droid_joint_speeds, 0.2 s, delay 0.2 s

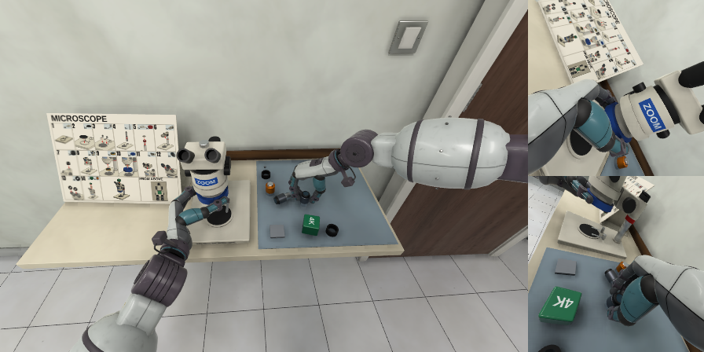R joints 116 53 -107 101 93 -34 -15, 734 -168 788, 0 0 -100, 52 85 0, 26, tips 21 33 154, 34 79 155, 9 79 155. L joints 24 25 -18 126 -17 -33 134, 679 123 868, 69 -72 -2, -71 -68 17, 86, tips 20 -12 156, 34 -114 157, 9 -121 155. Torso joints 395. Base. Head -3 43. Camera 232 -4 1350, 73 -4 -68, -5 -100 0

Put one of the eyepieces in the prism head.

[0.02, 0.01, 0.02, 0.02, 0.00, -0.03, 0.02, 0.92, 0.002, 0.030, -0.005, -0.003, -0.017, -0.001, 0.000, -0.010, -0.002, 0.00, 0.00, 0.00, 0.00, 0.00, 0.00, 0.00, 0.41, 0.000, 0.000, 0.000, 0.000, 0.000, 0.000, 0.000, 0.000, 0.000, 0.000, 0.000, 0.000, 0.00, 0.00, 0.00]
